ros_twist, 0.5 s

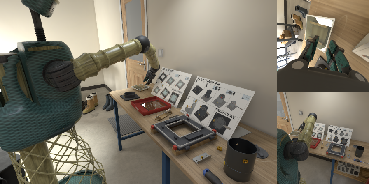R 957 142 117, 6 63 -78, -10 -77 -63, 35. Base. Camera -133 -1027 568, 60 73 -33, 76 -65 -6

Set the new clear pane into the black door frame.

twist: {linear: {x: 0.016, y: 0.015, z: 0.002}, angular: {x: 0.01, y: -0.01, z: 0.08}}
gripper: {position: 0.035}
cmd_vel: {linear: {x: 0.000, y: 0.000}, angular: {z: 0.000}}
